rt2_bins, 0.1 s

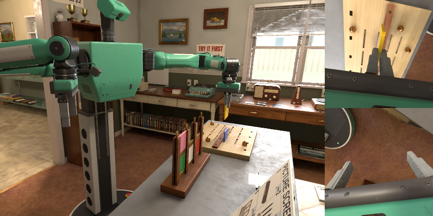R 436 -410 320, 0 0 -100, 82 -58 0, 110. L 571 372 246, 1 0 -100, -96 -28 -1, 5. Base. Camera 1106 -704 527, -66 71 -25, 73 68 1

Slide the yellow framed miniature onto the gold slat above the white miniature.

0 128 128 128 128 128 128 0 129 111 137 128 129 128 255 128 128 128
